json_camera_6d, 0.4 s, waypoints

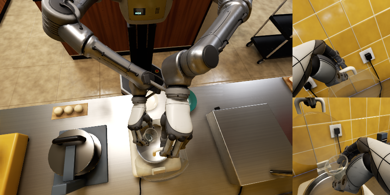R 10 167 574, 44 82 37, -56 57 -61, 42, tips 14 20 134, 26 77 135, 7 79 135, -11 47 60. L 53 145 396, -18 83 53, -15 -56 81, 5, tips 17 -43 134, 26 -65 135, 7 -62 136, -11 -44 66. Camera 778, 4 -43 -90
{"right": {"position": [0.010, 0.167, 0.574], "rotation": [0.706, -0.060, -0.705, -0.556, 0.570, -0.605], "gripper": 0.042, "thumb": [0.014, 0.020, 0.134], "index": [0.026, 0.077, 0.135], "middle": [0.007, 0.079, 0.135], "ring": [-0.011, 0.047, 0.060]}, "left": {"position": [0.053, 0.145, 0.396], "rotation": [-0.971, -0.068, -0.229, -0.153, -0.560, 0.814], "gripper": 0.005, "thumb": [0.017, -0.043, 0.134], "index": [0.026, -0.065, 0.135], "middle": [0.007, -0.062, 0.136], "ring": [-0.011, -0.044, 0.066]}}

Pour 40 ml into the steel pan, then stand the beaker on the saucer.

{"right": {"position": [0.010, 0.090, 0.608], "rotation": [0.684, -0.160, -0.712, -0.416, 0.717, -0.560], "gripper": 0.028, "thumb": [0.016, 0.042, 0.130], "index": [0.025, 0.067, 0.133], "middle": [0.006, 0.068, 0.132], "ring": [-0.011, 0.047, 0.060]}, "left": {"position": [0.053, 0.144, 0.396], "rotation": [-0.972, -0.065, -0.226, -0.152, -0.559, 0.815], "gripper": 0.000, "thumb": [0.017, -0.047, 0.133], "index": [0.026, -0.064, 0.134], "middle": [0.007, -0.061, 0.134], "ring": [-0.011, -0.045, 0.066]}}
